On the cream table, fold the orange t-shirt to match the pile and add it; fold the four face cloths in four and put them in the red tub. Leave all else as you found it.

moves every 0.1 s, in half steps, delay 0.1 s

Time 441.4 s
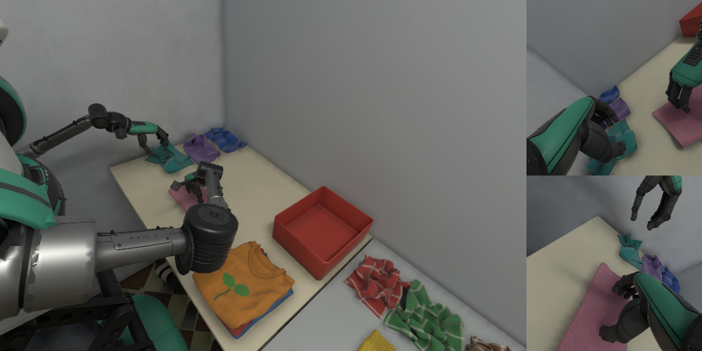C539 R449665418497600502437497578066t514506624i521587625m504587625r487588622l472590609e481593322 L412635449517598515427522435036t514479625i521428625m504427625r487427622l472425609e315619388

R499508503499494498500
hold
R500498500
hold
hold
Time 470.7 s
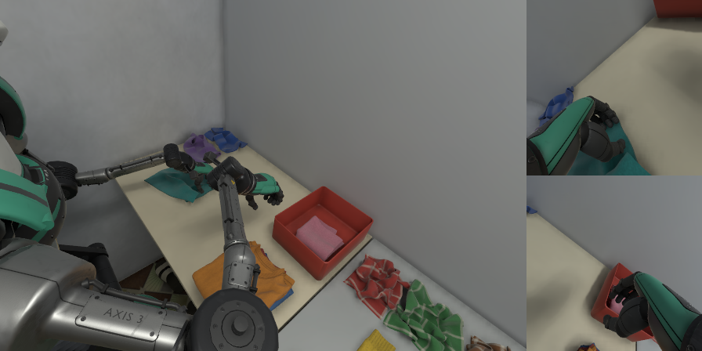C539 R509628380511599509574486565030t515524624i521570626m504570625r487570622l472572609e497579275 L460669433501600502425502434028t515474624i521431626m504431625r488432622l472430609e361630390

L543504452t501495500i500503499r500503500
L539504454t501499500m500501500r500502500l500502500
L537502457t500503501i500499501r500502500
L532502462m500500501l500502500
L531504464
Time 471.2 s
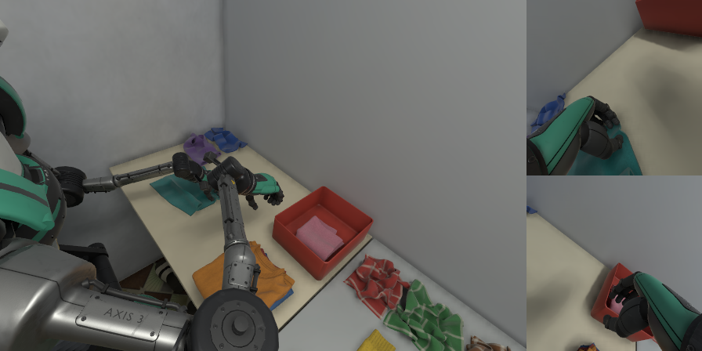C539 R509628380511599509574486565030t515524624i521570626m504570625r487570622l472572609e497579275 L470669422501600502425502434020t515468623i521434625m504433624r488437621l472434609e368630385

L527504469r500501500
L522504473r500502500l501501500
L516504479
L511504486
L505504493t501501500
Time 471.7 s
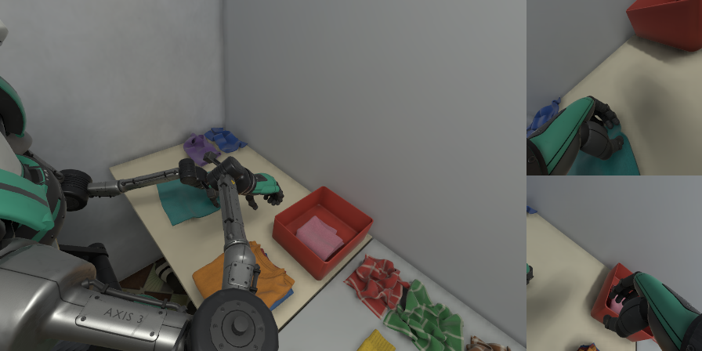C539 R509628380511599509574486565030t515524624i521570626m504570625r487570622l472572609e497579275 L475669416501600502425502434020t515469624i521434625m504434625r488438621l473436609e373630383

L503504496
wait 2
Lt500501501
L500502500
L500496500
R501502502 L498486501e495498516
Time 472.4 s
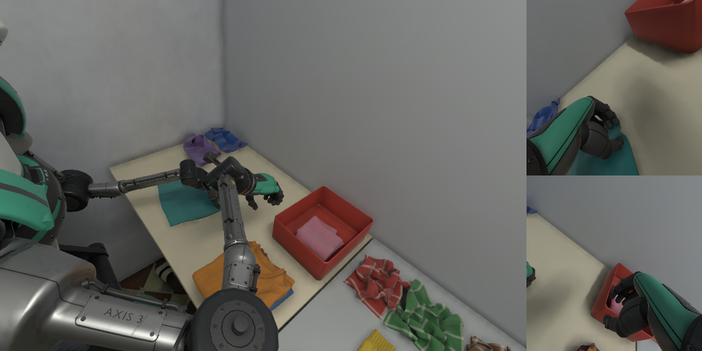C539 R509628380511599509574486565030t515524624i521570626m504570625r487570622l472572609e497579275 L476669415501600502425502434021t514470624i521434625m504434625r488439621l473436609e373630382

R499504503 L496472502t501502500i500499500r500498500l499498500e491494531
R496506502 L493462504497500499500t501503500i500498500m500499500r500495500l499495500e489492541
R495506503499500503500 L489460505t500506500i500496500m500496500r500491500l500491500e488490544
R494510505 L485462510t500503500i500498500m500498500r500494500l500494500e486490545
R491512513e502500517 L478464518500502500500t500505500i500496500m500496500r500494500l500494500e480490537
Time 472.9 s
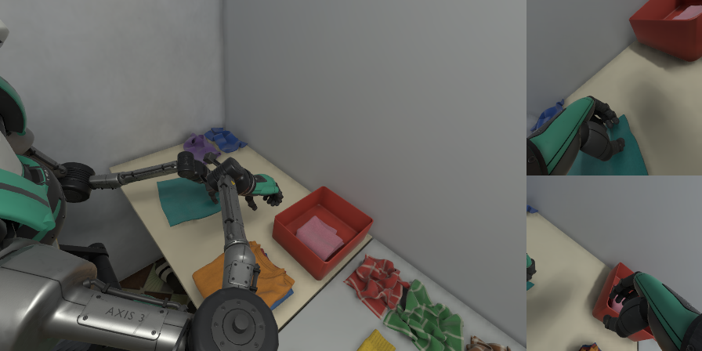C539 R508630381510599509575487565030t515524624i521570626m504570625r487570622l472572609e497579276 L474661416502600500425501434029t515475624i521431625m504431625r488431621l472429609e370628392

R483518520498500501500 L469464527500504500500t500502500i500498500m500498500l500497500
R476522528497500504500 L455464536500506500500t500505500i500496500m500496500r500495500l500496500
R470528533496500504500 L447466542500506500500t500502500i500498500m500498500r500498500l500498500
R467528537496500504500 L444468546500506500500t500504500i500496500m500496500r500496500l500496500
R468528538496500504500 L445474547498506501500i500498500m500498500r500498500l500498500
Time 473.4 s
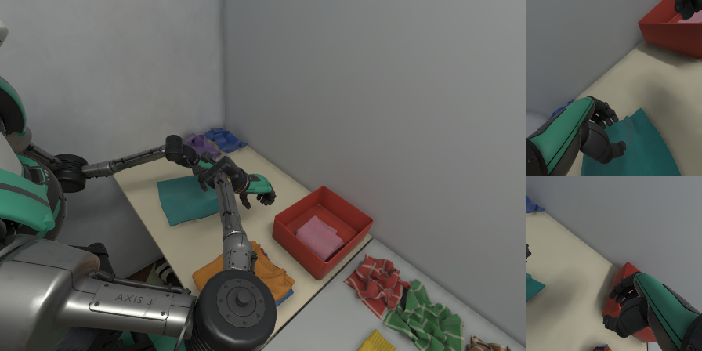C539 R502636388507600506575491566030t515524624i521570626m504570625r487570622l472572609e497582285 L463652425502600501422502437038t515479624i521427625m504426625r488426622l472424609e361627399

R467530537496500504500 L449482546499506503500t500504500i500497500m500497500r500497500l500497500
R467530537497500504500 L450488543501504502500r500498500
R464530540497500504500e489514550 L450492543500504500500t500503500i500497500m500497500r500497500l500497500
R462532546 L449494546
R460532549497500504500 L448496548500502500500t500502500i500497500m500498500r500498500l500497500
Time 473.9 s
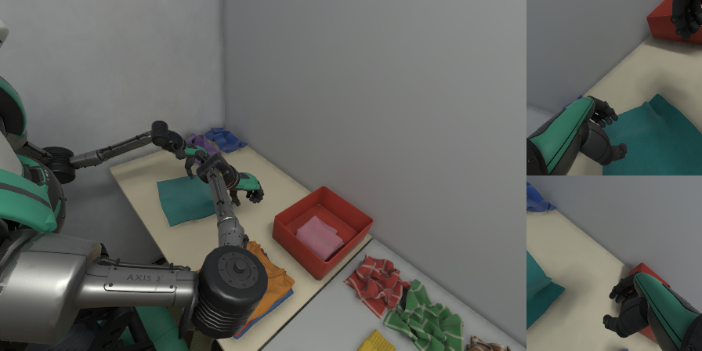C539 R493643398504600503575495566030t515524624i521570626m504570625r487570622l472572609e494587297 L450649436502600500420501440046t515484624i521423625m504422625r488422622l472420610e349624404

R460534549 L449496550500502500500t500502500m500498500r500498500
R462530546499500503500 L453496546500502500500t500502500i500498500r500498500
R466528539499500503500 L459498538500502500500m500498500l500499500
R474520529 L469498527r500499500
R483514520 L478498518
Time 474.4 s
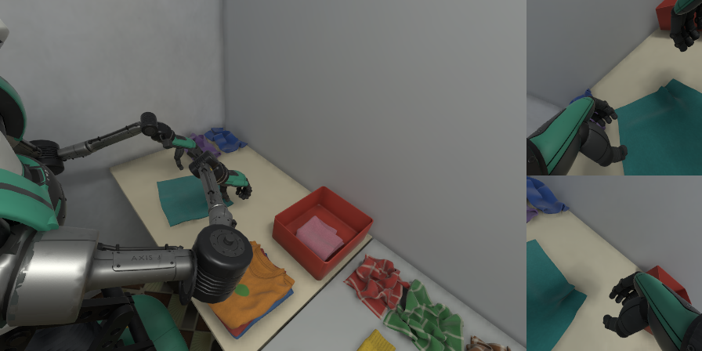C539 R484651409501600501575498566030t515524624i521570626m504570625r487570622l472572609e488592309 L439649447502600500419502442051t514486624i521420625m504420625r487420621l472417610e340621406

R491506509500500500500
R497502504 L497500504
hold
hold
hold
R492512506e496498511
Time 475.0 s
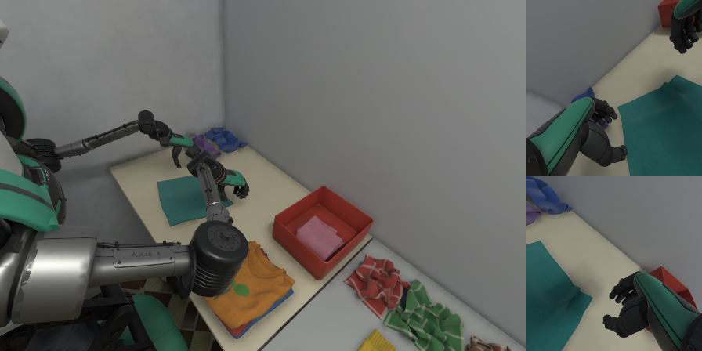C539 R483652410501600501575499566030t515524624i521570626m504570625r487570622l472572609e487592311 L438649448502600500419502442051t514486624i521420625m504419625r487419621l472417610e339621407

R483526515t500501500i500499500m500499500l500499500
R476540523
R473546527499498498500 L500498500
R478544522
R484538517
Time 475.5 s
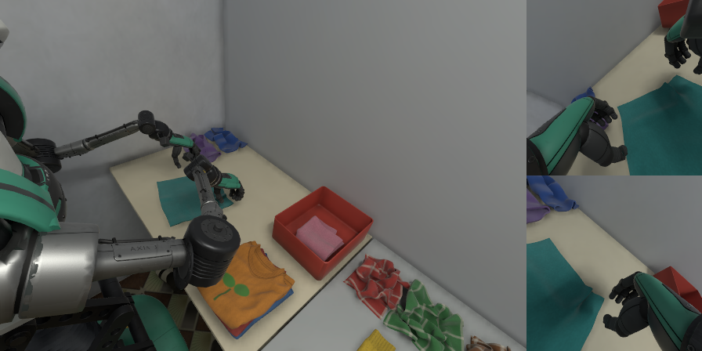C539 R478661415501600501575499566029t515525624i521569626m504569625r487570622l472571609e482595317 L438649448502600500419502442051t514486624i521420625m504419625r487419621l472417610e339621407

R490532512
R491530509
R492522506
R494516505 L500500500
R499508503
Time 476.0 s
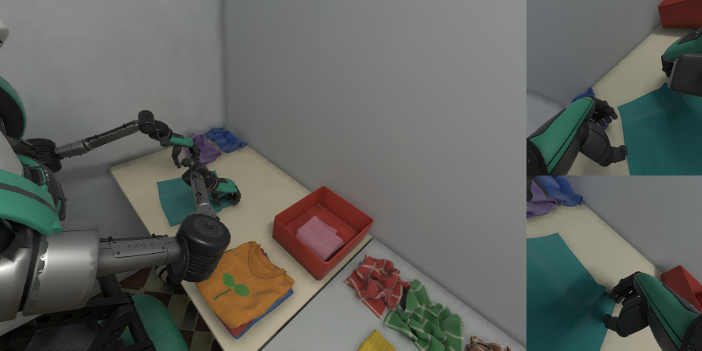C539 R476668418501600501575498566029t515525624i521569626m504569625r487570622l472571609e478598320 L438649448502600500419502442051t514486624i521420625m504419625r487419621l472417610e339621407

hold
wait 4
R500500500
R500502500
R500504500
R499504498
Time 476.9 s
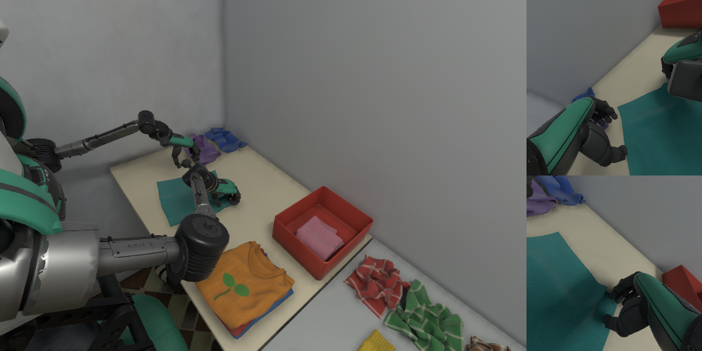C539 R476669418502600501575498566029t515525624i521569626m504569625r487570622l472571609e478599320 L438649448502600500419502442051t514486624i521420625m504419625r487419621l472417610e339621407

R499504498
R500504500
R500506500t500499500
hold
R504504496
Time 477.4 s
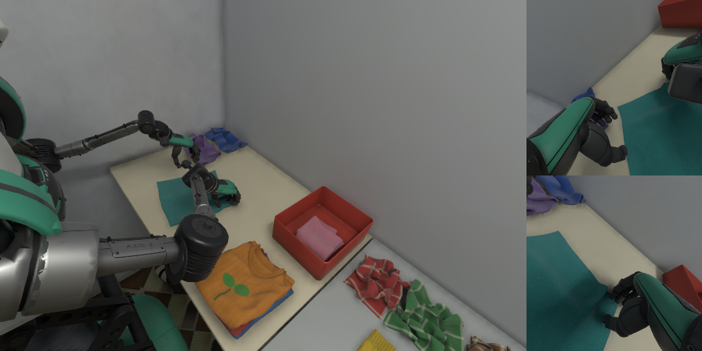C539 R476669418502600501575498566028t515525624i521569626m504569625r487570622l472571609e478599320 L438649448502600500419502442051t514486624i521420625m504419625r487419621l472417610e339621407

R511502490
R521504483
R528504479500502500500t499499500
R531504478i499501499
R531504478
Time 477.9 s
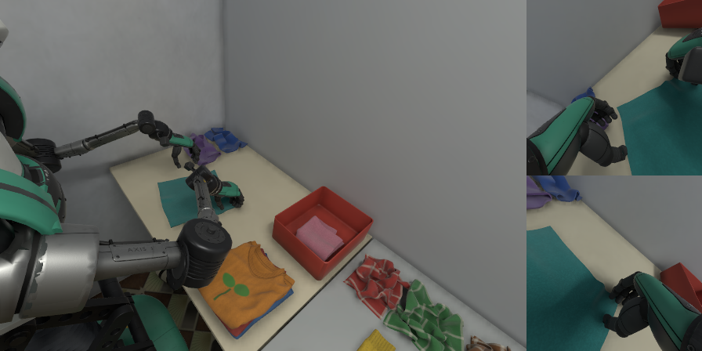C539 R481669414502600501575498566029t516525624i521569625m504569625r487570622l472571609e480599317 L438649448502600500419502442051t514486624i521420625m504419625r487419621l472417610e339621407

R533504481
R534504488t498499500
R537504493t499500500i501502501r500498499l500498500
R538504496t500505499i501499500m500498499r500495499l500495500
R540504500t500510498i500497500m500497499
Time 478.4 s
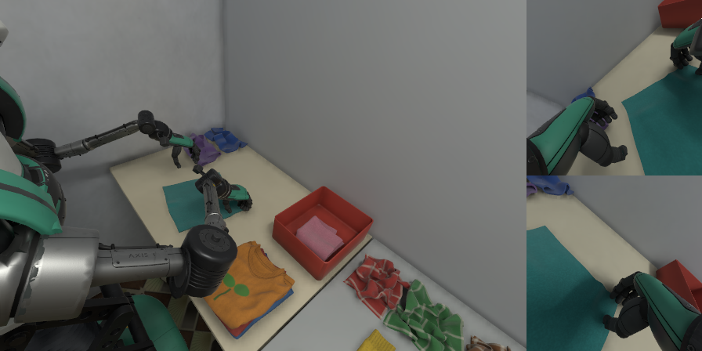C539 R489669412501600501575498566029t516525624i521570625m504568625r488568621l472569609e483598313 L438649448502600500419502442051t514486624i521420625m504419625r487419621l472417610e339621407

R538502504t500513497i500495499m500497499
R536502509t500509498r500498500
R535502512t500503500m500499500r500498500l500498500
R534500514t500498501i500501500r500498500
R529500514t499496502i500502501r500498500l500498500
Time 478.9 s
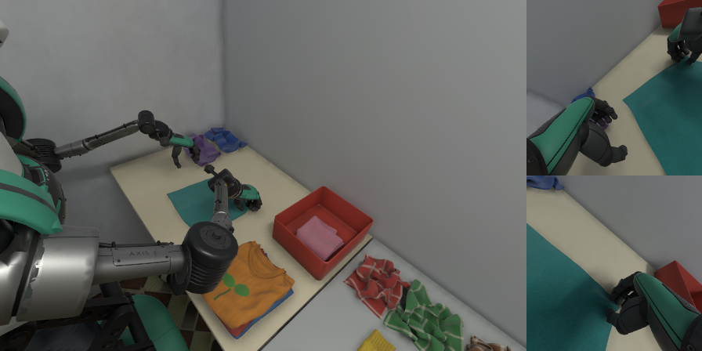C539 R498670414501600501575498566015t516535622i521565624m504565624r488563621l472565609e482597315 L438649448502600500419502442051t514486624i521420625m504419625r487419621l472417610e339621407

R521502512t499496501m500500501
R517502507r500498500l501499500
Rm500499501l501498500
Rt500499500
Rl500499500
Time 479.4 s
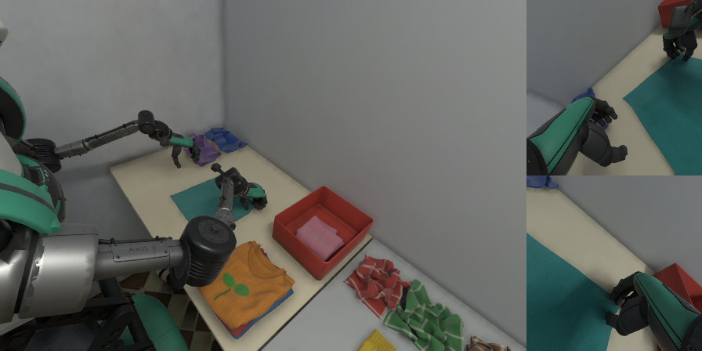C539 R501669416501600501575498566020t515530624i521566625m504564625r488561621l473563609e482597317 L438649448502600500419502442051t514486624i521420625m504419625r487419621l472417610e339621407

Rt500499501
R500504500
hold
Rr500499501
R499500498t500499500r500500501 L502502499
R498490496t500497500i500502500m500503500r500504500l500504500 L506504499501502502500
R497480495501498502500t500494500i500504500m500506500r500509500l500509500 L512508496
R496470496t500493500m500507500r500510500l500510500 L518510496
R492470493502496499500i500503500 L521514492
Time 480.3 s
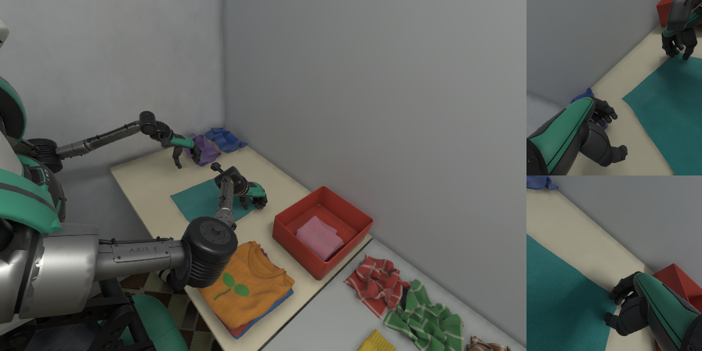C539 R501667415501600501575499566027t515526624i521569625m504568625r488567622l473569609e483596315 L439650447501600501418501442051t514486624i521420625m504419625r487419621l472417610e341621407

R484476490500496500500t500495500i500503500m500504500r500505500l500505500 L522516491
R478484482500494500500t500495500i500504500m500504500r500505500l500505500 L523518488
R471486477500494500500t500495500i500505500m500505500r500505500l500505500 L525520488
R465490470500494500500t500496500i500504500m500504500r500504500l500504500e515496472 L527522487
R462490472500494500500t500495500i500505500m500505500r500505500l500505500 L527522487
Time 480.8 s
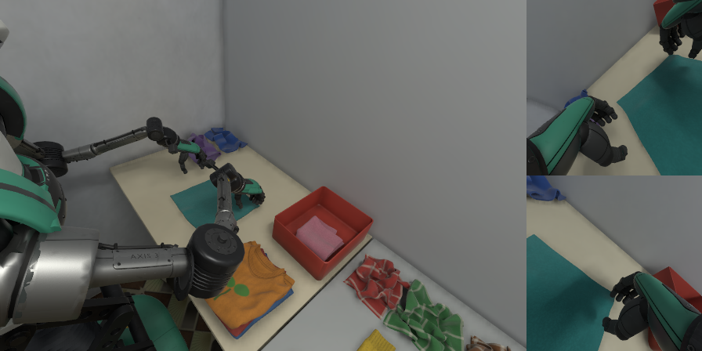C539 R496662411501600502572498569041t515519624i521575625m504575625r487576622l472578609e487595309 L445654445501600501418501442051t514486624i521420625m504419625r487419621l472417610e346623405

R464492473498494501500t500495500i500504500m500504500l500504500 L523524488
R471496477498496501500i500504500m500504500r500503500l500503500 L518524491
R476504483498496501500m500502500l500502500 L513526494
R483514488500496500500 L510528497
R487524491 L507532496
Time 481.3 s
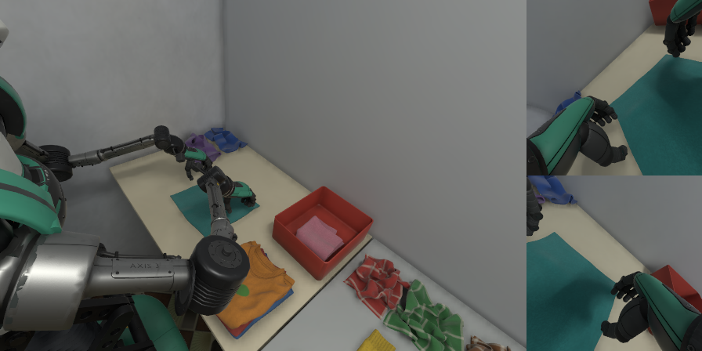C539 R488661406501600501569498572052t515514624i521580625m504580625r487580622l472583609e488596305 L450661443501600501418501443051t515486624i521420625m504419625r487419621l472417610e349625403

R488530490 L505532497
R489530492500498500500 L505528497
R493524495 L504522498
R495516498 L502514499
hold
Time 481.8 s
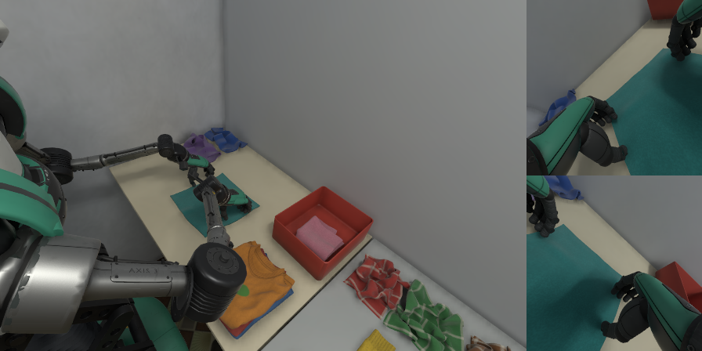C539 R486668404501600502568498574052t515513624i521580625m504580625r487580622l472583609e487598304 L452668442501600501418501443051t515486624i521420625m504419625r487419621l472417610e350626402

hold
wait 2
R502500499
R503502501 L503502501
R505506502498500501500 L508506503
R503508501 L507508501502500499500
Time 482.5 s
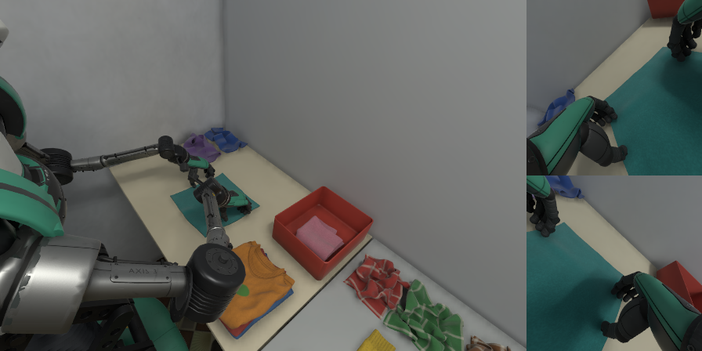C539 R486669404501600501568498573052t515513624i521580625m504580625r487580622l472583609e486599304 L452669442501600501418501443051t515486624i521420625m504419625r487419621l472417610e351626402

R501508502 L503508501
R500510500 L500508500
L500510500t501501500
Rt501501501 L500510500
Ri500500501
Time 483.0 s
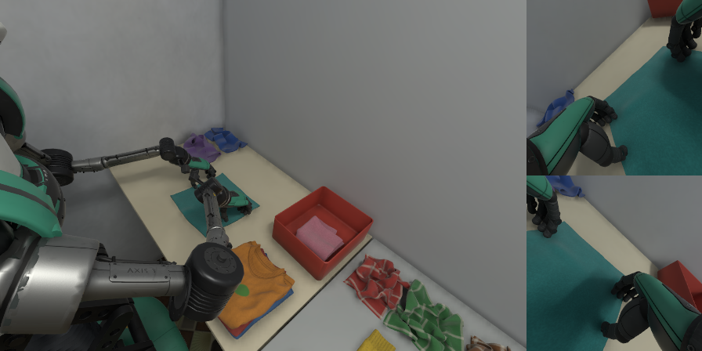C539 R486669404501600501568499574052t514513625i521581625m504580625r487580622l472583609e486599305 L453670442501600502418502442052t515486624i521420625m504420625r487419621l472417610e351626401

hold
Li500499500
Rm501500500
Rt502501500
Lt501501501
Rt501503500i500498500m500499500r500496500l500496500 Lt501497500i500501500m500501500r500505500l501504500
Rt501510499i500494499m500497500r500494500l500493500 Lt501490500i500505500m500503500r500506500l501506500
Rt502517497i500490498m500495499 Lt501482497i500509499m500505499
Rt502520497i500490498m500494499r500496500l500496500 Lt501481497i500510499m500505499r500503500l500503500
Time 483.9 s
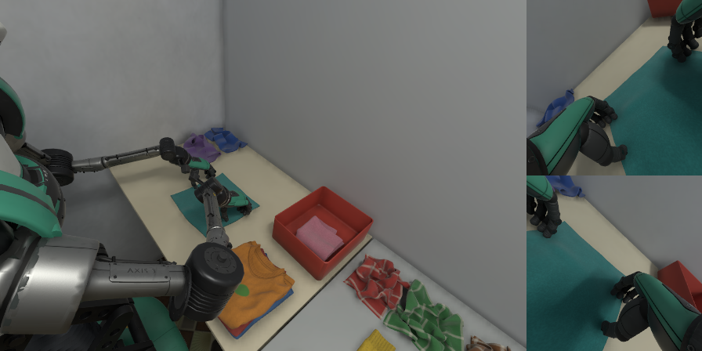C539 R486669404501600501568499574042t515520624i521575625m505578625r487575622l472577609e486599305 L453670442501600502418502442042t515480624i521424625m504422625r488425622l473423610e351626401

Rt501516497i500491499m500494499r500496500l500496500 Lt501484497i500509499m500506499r500504500l500504500
Rt500505500i500495500r500495500l500495500 Lt501495500i500505500r500505500l500505500
Rt500498501i500498501m500497501r500494500l500494500 Lt500502501m500503500r500506500l500506500
R499508498t500496502m499497501r500495500l500495500 L497508499t500505502m500502501r500505500l500505500
Rt499495502r500496500l500496500 Lt499505502m500502501r500504500l500504500
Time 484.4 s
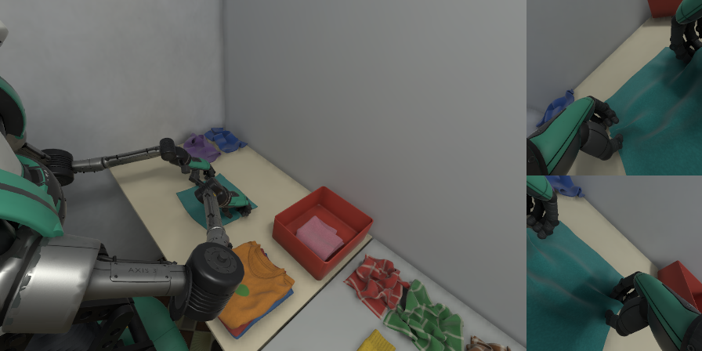C539 R486670404501600502568498574023t516532622i521568625m504571625r487568622l472570609e486599305 L453670443502600502418503442023t516467622i521431625m504428624r488432622l473430610e351626401

Rr500497500l500497500 Lt499505502
R498510496i500499500m500498500r500497500l500497500 L497510499r500502500l500502500
Rt500496501 Lt500505501m500501500r500502500l500502500
Rt500495501i500500501m500499500l500499500 Lt500506501i500500501r500501500l500501500
Rt500493501i500503500m500502500r500504500l500504500 Lt499508501i500497500m500499500r500496500l500496500
Rt500490501i500506500m500505500r500509500l500509500 Lt499511502i500495501m500496501r500491500l500492500
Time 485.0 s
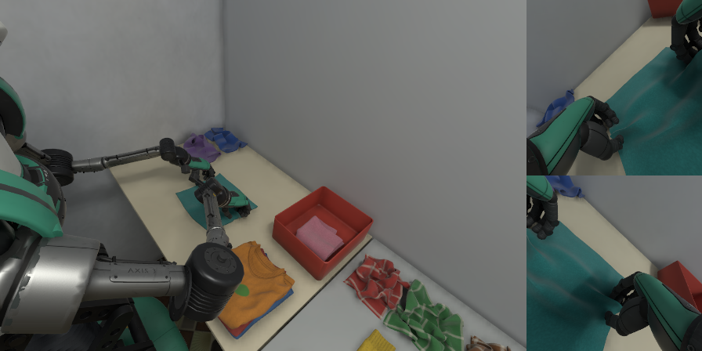C539 R486670404501600502568498574023t515530623i521567625m504569625r487564622l472566609e486599305 L453670443502600502418503442023t516469623i521432625m504430625r488435621l473433610e351626401

Rt500490501i500507500m500506501r500510500l501510500 Lt499511501i500494500r500491500l500491500
R501510497t500490501i500506501 Lt500511502i500495501m500496501
Rt500490501i500505501m500504501 Lt500511501i500496500m500497500
Rt500490501 L497510499t500510501m500497500
Lt500510501i500498500
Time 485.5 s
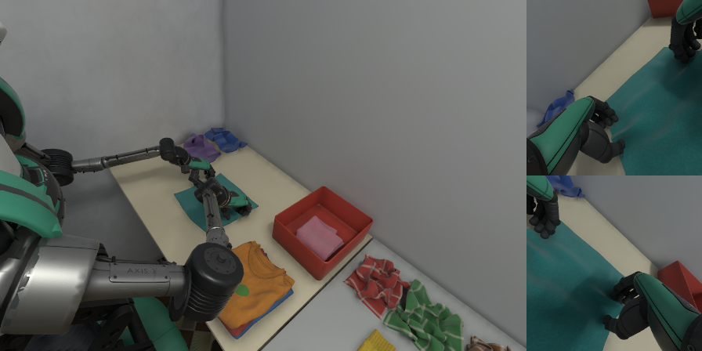C539 R486669404501600502568498574037t515522624i521574626m504574625r487575622l473576609e486599305 L453670443502600502418503442037t515477624i521426625m504426625r488425622l473423610e351626401

Rt500501500i500498499m501500500r500495500l500496500 Lt500503501i500499500m500499500r500502500
R501510497t501509499i500494499m500498500r500494500l500494500 Lt501492500i500504500m500502500r500505500l500505500
Rt501516497i500491498m500496499 Lt501484497i500508499m500505499
Rt502519496i500491498m500495499 L500510500t502480496i500510499m500506499
Rt501514497i500493499m500495499r500498500 L500508500t502483496i500509498m500505499r500503500l500503500
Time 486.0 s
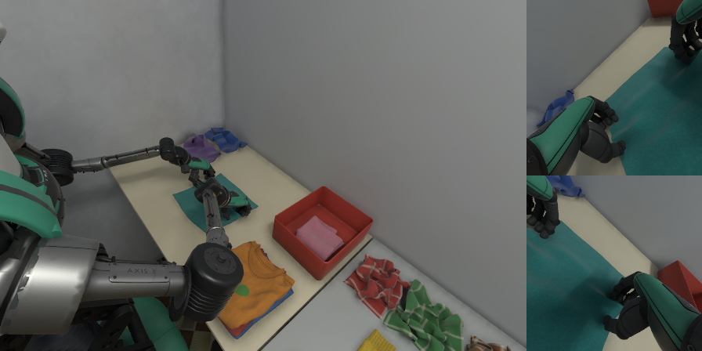C539 R486670404501600501568498574026t515530622i521569624m504572624r487569622l473571609e486599304 L453670442501600502418502442027t515471623i521430625m504428625r488430622l473428610e351626401

Rt501509499i500495500m500496500r500498500l500498500 L500506500t501492498m500504500r500504500l500504500
R499508498t500503500m500497500r500497500l500497500 L497508499t500500501r500504500l500505500
Rt499498501r500496500l500496500 Lt499504502i500501501r500504500
Rt499495502i500499501m500499501r500496500l500496500 L497508499t499506502i500499501m500500501l500503500
R498510496t499494502i500500501l500497500 Lt499506502r500502500
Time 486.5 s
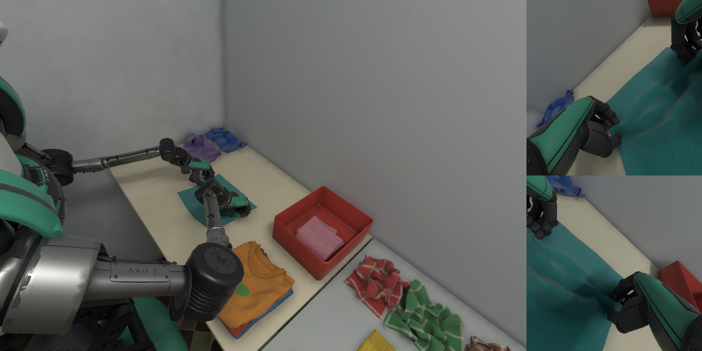C539 R486670404501600502568498574011t516539621i521564624m504567624r487565622l473567610e486599305 L453670442502600502418503443013t516462622i521435624m504433624r488435622l472433610e351626401

Rt499494502i500501501l500498500 Lr500502500l500502500
Rm500499501r500498500l500498500 L497510499t499505502i500499501
Rt500495501r500499500 Lt499505502
Rt500494502i500502501m500500501r500502500l500502500 Lt499507502i500498501r500497500l500498500
Rt500492502i500504501m500502501r500506500l500506500 Lt499509502i500497501m500499501r500495500l500495500
Rt500491502r500506500l500507500 Lt499510501r500494500l500494500
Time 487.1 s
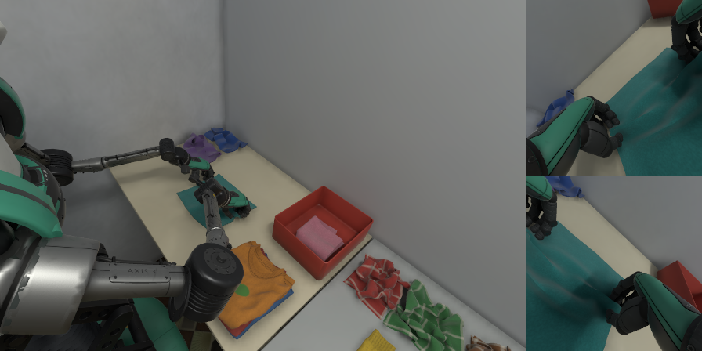C539 R486670404502600502568498574017t515533623i521564625m504566625r487563622l473565610e486599304 L453670442502600502418503442016t516465623i521435625m504433625r488436622l472434610e351626401

R501512497t500491501i500505500m500502500 Lt500511501i500497500
Rt500491501i500505500m500502500 Lt500510501i500497500m500499500
Rt500491501m500502500 Lt500509501i500496500m500498500
R499510498t500491502i501504501 L498510501t500509502
Rt500498501i500501500m500501500r500496500l500496500 Lt500501501i501500500m500501500r500505500l500505500
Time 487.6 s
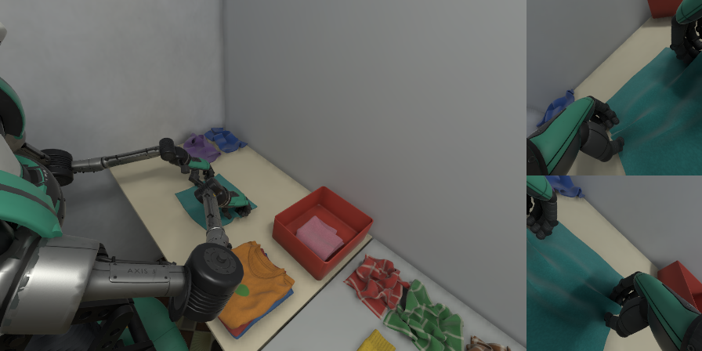C539 R486670404501600502568498574025t515528623i521568625m504568625r487568622l473571610e486599305 L453670442502600502418503443026t515473623i521432625m504432625r488431622l472429610e351626401

Rt501508499i500496499m500498500r500495500l500495500 Lt501492499i500505500m500503500r500506500
R501510497t501515496i500492498m500496499 Lt501484496i500509498m500505499
Rt502517495i500491498m500496499 Lt501483495i499509498m500505499l500502499
Rm500496499r500499500l500498500 L500508500t501487496i500507498m500504499r500502500l500503500
Rt501507498i500495499m500497500r500498500l500498500 Li500505499m500503500r500502500
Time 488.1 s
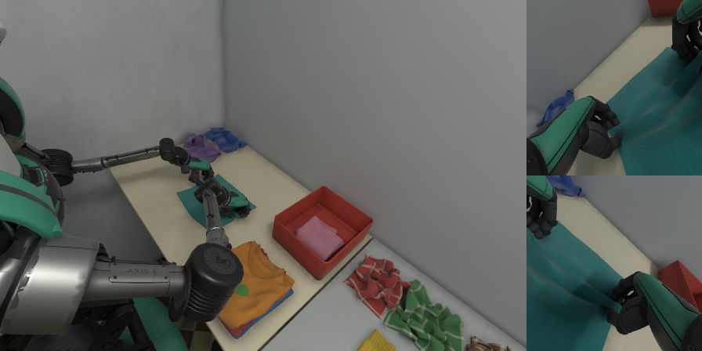C539 R486670404501600501568498574008t516540620i521562623m504564624r487563622l472566610e486599304 L453670443502600502418503443008t516461621i521438624m504437624r488437622l472435609e351626401

R499508498l500498500 L499508498i500505499r500502500l500502500
Rm500498500r500498500l500498500 Lt500495499m500502500r500502500l500502500
R499510498t500504499i500496499m500498500l500498500 Lt500497500i500503500m500501500r500502500l500502500
Rt500503500i500497500r500498500 L497510499t500500501i500502500r500502500l500502500
Rt499501500l500499500 Lt500502501i500501500r500502500l500502500
Rt499499501l500498500 Lt499503501r500502500
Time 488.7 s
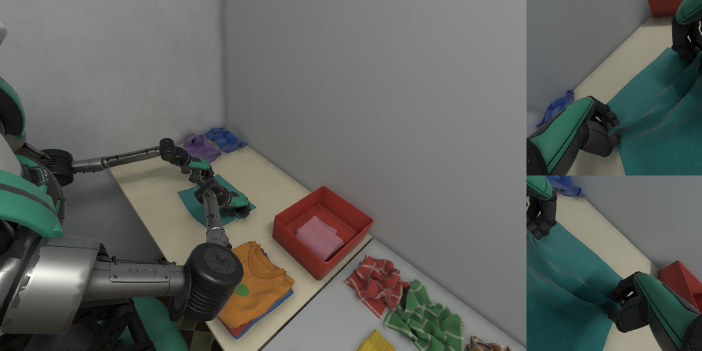C539 R486670404501600502568498574005t517541621i521561624m504562624r487560622l472562610e486599305 L453670443502600502418503442007t516461622i521439624m504439624r488441622l472439609e351626401

Rt500504499i500495499m500497500r500498500 Lt499500500i500502500
Lt500498500i500503500
Rt500507498i499494499m500497500 Lt500493498i500505499m500502500
Rt500508497m500497499l500499500 Lt501491497i500507499m500503500l500501500
Ri500493498m500496499r500499500 Lt501490496i500507498m500504499r500501500
Rt500509497i500493498l500498500 L499510498i500507498
Lt501489496i500507498m500504499l500501500
Rr500499499 Lr500501500
Rm500496499
Rt500509497i500492498r500499500 Li499508498r500501500l500501500
hold
R498510496t500510496r500499500l500499500 Lr500501500
Rm501496499 L497510499t501488496m500504499
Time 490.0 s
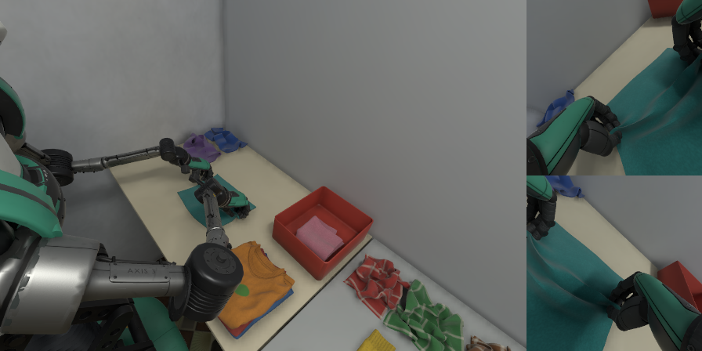C539 R486670405502600502568498574003t517541622i521560625m504560624r487556622l472558609e486599305 L453670443502600502418503443004t516460622i520441625m504442624r488445622l472442609e351626401

Rr500499500 Ll501501500
hold
Li500509498r500501500
Li500509497l500501500
hold
Rm500496499 Lt501487496m501504499
L497508499t501487495
R501502497 L497500499
R501490497t500511496r500499500 L500490500i500510497m500505498r500501500
R504472498i499491497 L501472502
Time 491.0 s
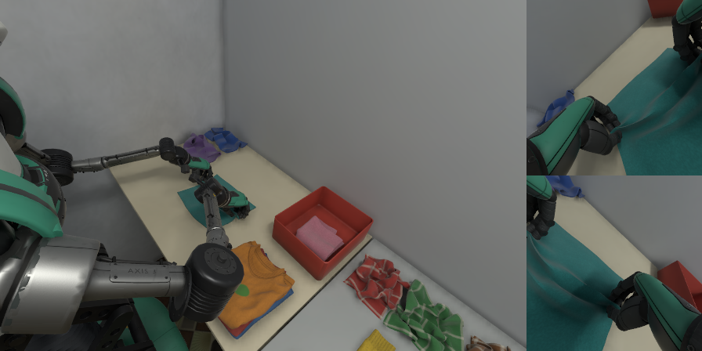C539 R486669404501600501568498574003t517541622i521560625m504559625r487556622l472558609e486599304 L453669443502600502418502443004t516460623i521440625m504442625r488446622l473444609e351626401

R505454502m500495498l500499500 L502452504l500501500
R504442503502500499500 L502442504499498498500
R504440504 L503440505t500486495
R507444505 L506442508
R512446510502500499500e513474504 L512444510
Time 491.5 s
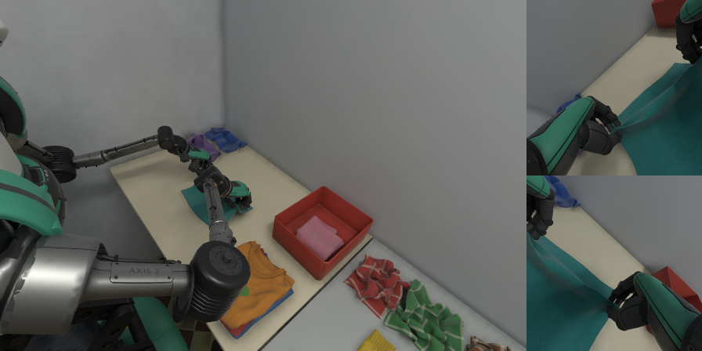C539 R488656405502600502568497574003t517541622i521560625m504559625r487555622l472557609e489595303 L454656444502600501419503442003t516460623i522441625m504442625r488447622l473445609e353624404

R516444514503500496500 L516444514502500499500i499511497m500505498
R520442517503500496500 L520444517503500496500r500501500
R523448520503500496500 L522448518504500494500l500501500
R524456522504500496500 L524456522504500494500t501485494i499511496
R528468524504500496500 L526468525504500496500m500505498
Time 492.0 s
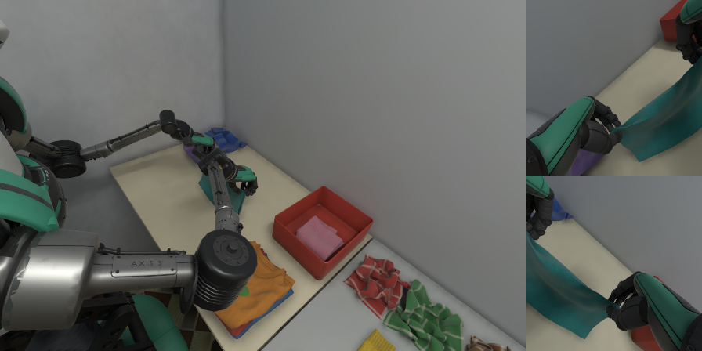C539 R493643409505600505568493573003t517541622i521560625m504559625r487555622l472557609e491589305 L459643448506600503419507442003t516460623i521441626m504443625r488448622l472445609e358622409

R529474526504500496500 L529476528504500496500
R534482528504500496500 L533482530504500494500
R535484530506500495500 L536484531504500494500m501505498
R532488529506500495500e497490517 L532488529504500494500
R527492522504500496500e498490514 L524492522504500496500
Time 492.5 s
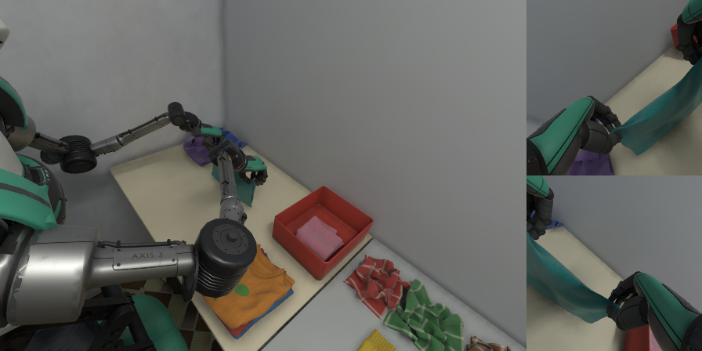C539 R501638417509599509567488573003t517541622i521560625m504559625r487555622l472557609e490587309 L467638456510599506419512442003t516460623i521441626m504443625r488448622l472446609e366618411

R515500513504500496500 L513500513504500496500
R504510504504500496500 L505508506504500496500
R500522500504500496500 L500522500504500494500
R501530497504500496500 L499530498504500494500
R499536498505500497500 L499536498504500494500
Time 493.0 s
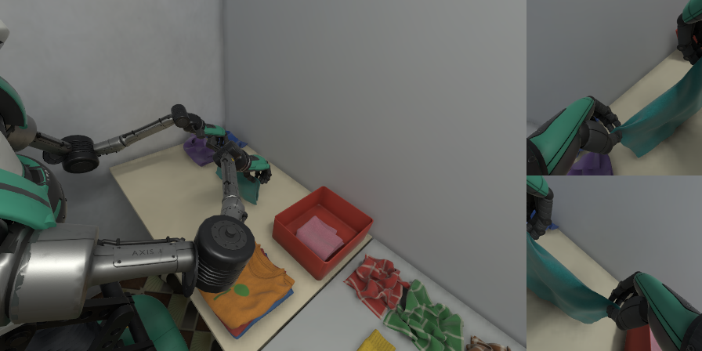C539 R503642419512599512567483573003t517542622i521560625m504559625r487555622l472557609e490589310 L469642458514599510420517443003t516460623i521441626m504443625r488448622l472446609e366619410

R496534497506500495500 L496534497506500495500
R488532490506500495500 L487534488504500496500
R477530480506500495500 L479530479504500494500
R468528471506500495500 L469526473505500493500
R463528467506500495500e499518471 L462526468505500493500
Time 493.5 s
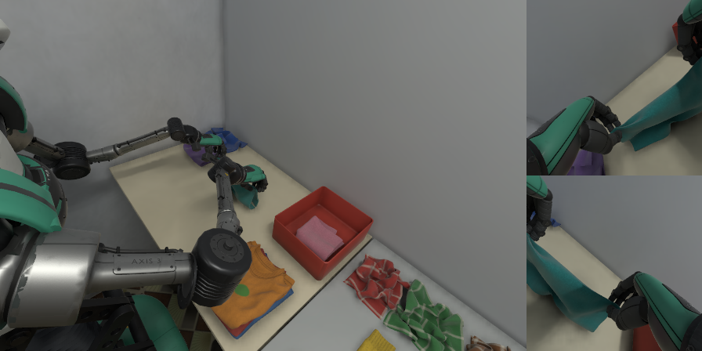C539 R500650416516597518566476572003t517542622i521560625m504559625r487555622l472557609e489594306 L466650454519597513421523443003t516460623i521441626m504443625r488448622l472446609e358623405

R463526467506500495500e499516471 L462526468505500493500
R464524469506500495500e498518474 L464524469505500493500
R465524470506500495500e494522474 L467524470505500493500
R468524471507500492500e494522474 L468522471507500492500
R468522471509500491500e492520475 L468520471506500490500
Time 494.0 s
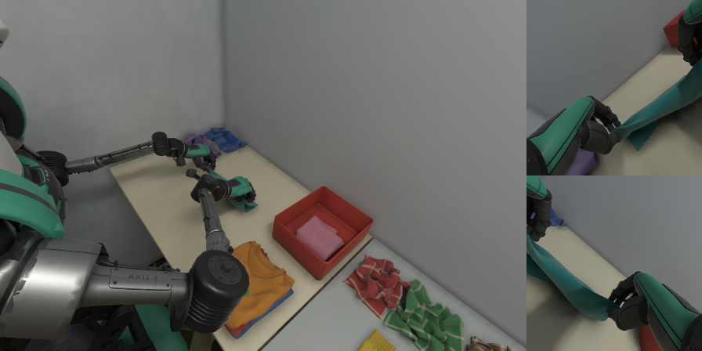C539 R491655408521595523564468570003t517542622i521560625m504559625r487555622l472557609e488599299 L457655447526595518423531445003t516459623i521440626m504443625r488448622l472446609e345627397

R467522470509500491500 L468522471506502490500
R469518473510500493500 L469520473508500489500
R471520474509500491500 L471520474508500489500
R472520476509500491500 L471518474508500489500
R471518474511500490500 L472518476510500488500
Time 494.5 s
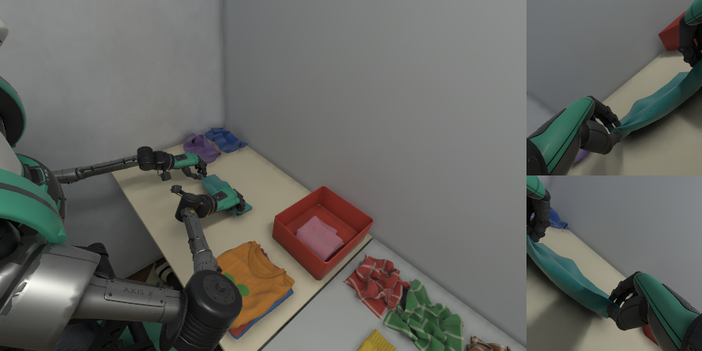C539 R484660402528591531561458567003t517542622i521560625m504559625r487555622l472557609e485604293 L450660440534591524426542447003t516459623i521440626m504443626r488448622l472446609e335629387

R472518476511500490500 L474518475510500488500
R475516477511500490500e489516487 L476516478508500489500
R481512485509500491500e493510495 L480512483506500490500
R488508490506500495500 L487510488504500494500
R493506495 L495506494503500496500
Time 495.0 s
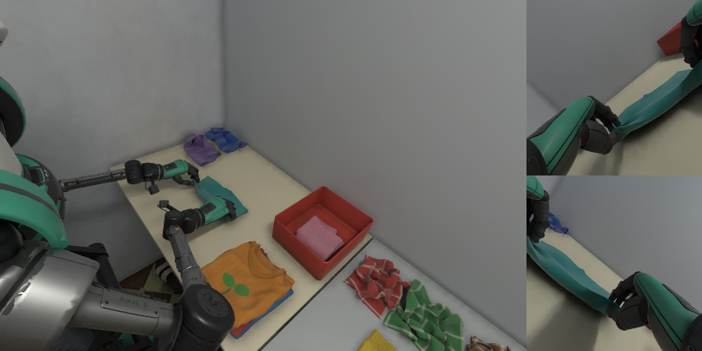C539 R479664397535586538558448563003t517542622i521560625m504560625r487555622l472557609e483608290 L444664436542586530430551450002t516459622i521440626m504442626r488448622l472446609e329629376

L499502498
hold
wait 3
R503498501
hold
hold
